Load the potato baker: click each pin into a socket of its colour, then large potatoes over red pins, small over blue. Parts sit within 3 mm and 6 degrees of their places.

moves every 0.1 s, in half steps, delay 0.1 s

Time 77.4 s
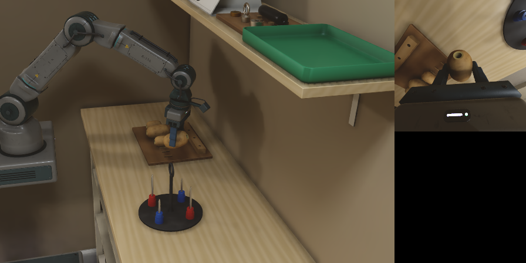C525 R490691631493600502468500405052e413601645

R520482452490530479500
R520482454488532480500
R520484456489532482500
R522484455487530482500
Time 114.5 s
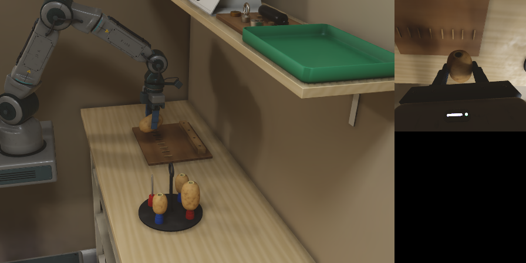C525 R466688657496600499543500410052e395588646

R519458413516492467500
R525458416516494467500
R532458417517494469500
R538458420519492468500e474500458
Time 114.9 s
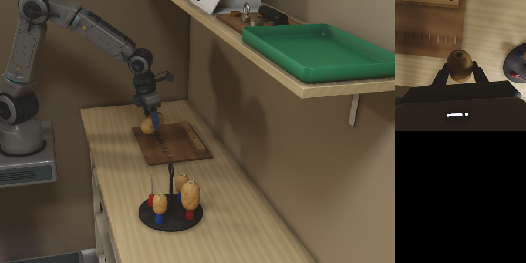C525 R471680639519598510548500412052e382583640

R541460421519492468500
R538464418519494468500
R534468419519496468500
R525478414520496466500
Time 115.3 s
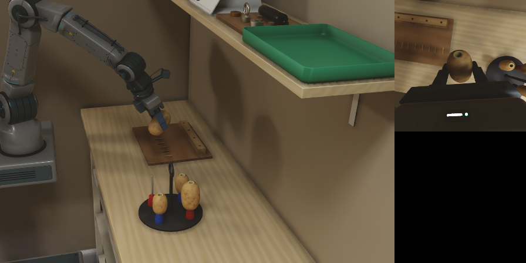C525 R479671620542587526552500415052e377585628

R516486410520494466500
R506496408521494468500
R500502409521494470500
R491510408521496470500e471548398
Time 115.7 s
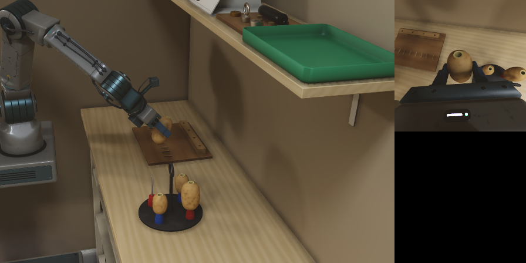C525 R481670603557573538555500417052e375589616

R485516409521496468500e466558392
R482522414519496470500
R486526423518498474500
R490530447513498481500
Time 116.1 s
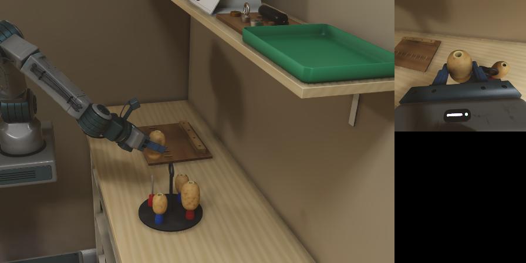C525 R478674585569553549558500419052e369600595

R492530467510498486500
R497520486
hold
hold
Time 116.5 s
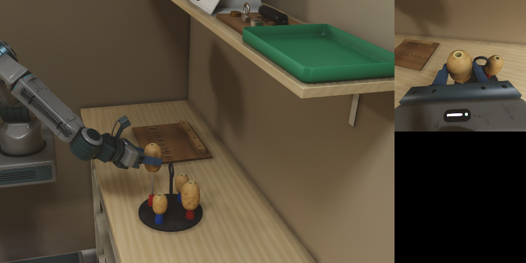C525 R477679578573544553559500419052e366610584

R498498502
hold
hold
R500508500
R500516498
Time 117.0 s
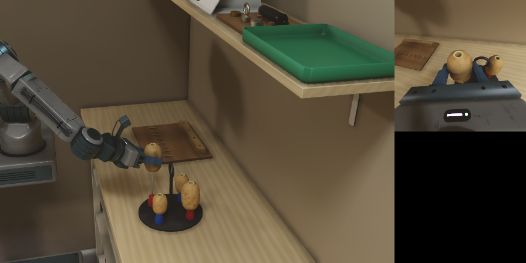C525 R477679578573544553559500419052e366610584

R500520498502500500500
R500520500
R500526500
R500534500
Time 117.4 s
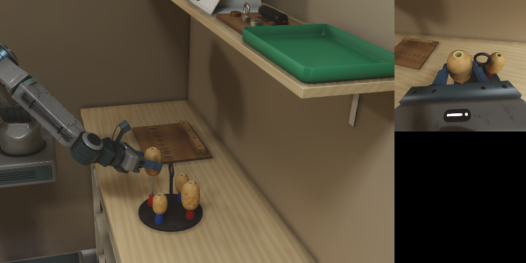C525 R477683578573544553559500419052e367613581

R500544500
R500552500
R500556500
R500554502
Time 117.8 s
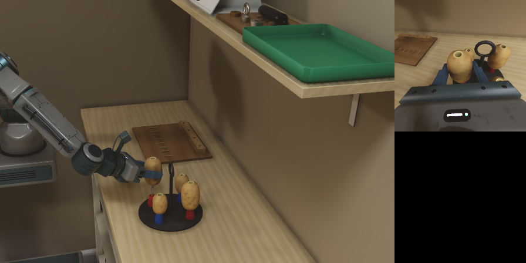C525 R477692578573544553559500419052e368617578

R500538502
R500522500
hold
R500502500
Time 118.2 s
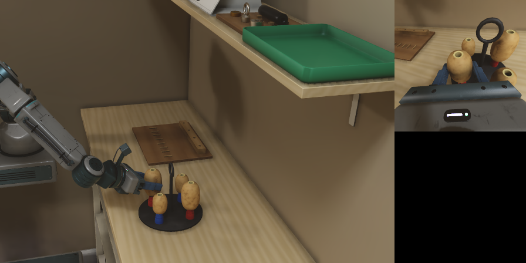C525 R477700578573544553559501419052e369622575

hold
hold
R500500502500500500512
hold
hold
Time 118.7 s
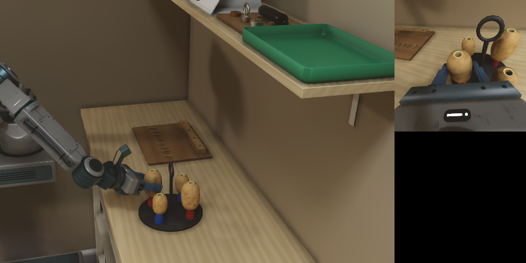C525 R477700578573544553559500419064e369622575

R500500500
R493490493
R476474482498500500500
R460456471496500503500
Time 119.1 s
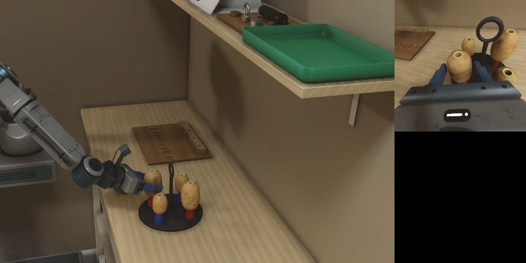C525 R476699577573544553559500419064e368622575

R451444464495500507500
R449432467492500512500
R451424476487500519500
R458422481484500523500
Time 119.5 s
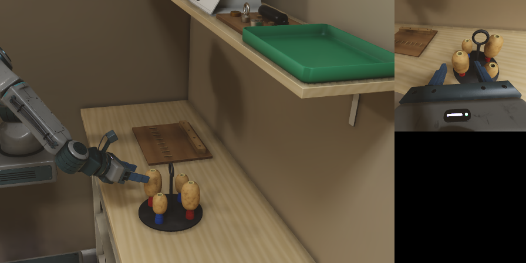C525 R465687570570551550559500419064e363612581

R466428482480500526500
R473440476482498524500
R479454475487498519500
R488474478494500511500
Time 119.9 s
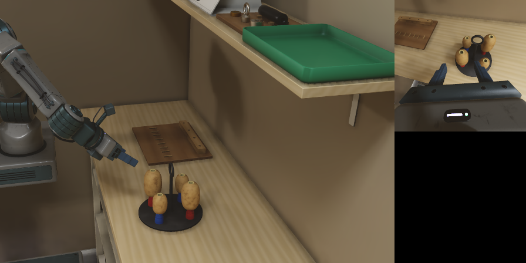C525 R458671566558569542559500419064e364598596

R496490489
R500498498
hold
hold
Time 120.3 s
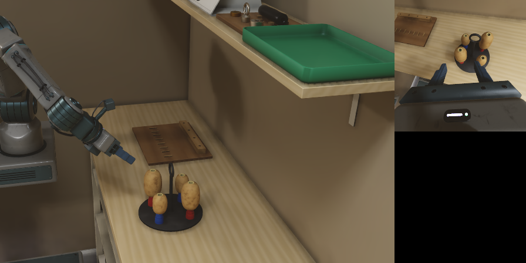C525 R457670564557571542559500419064e365597597

hold
hold
hold
hold
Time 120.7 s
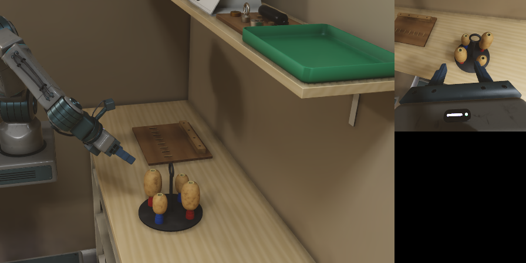C525 R457670564557571542559500419064e364597597

hold
hold
hold
hold
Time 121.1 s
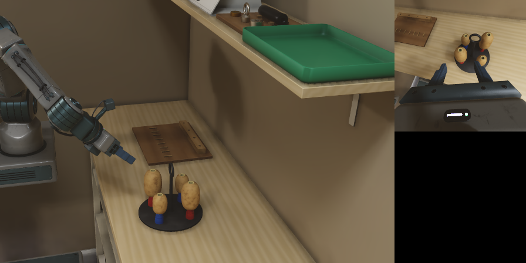C525 R457670564557571542559500419064e364597597

done
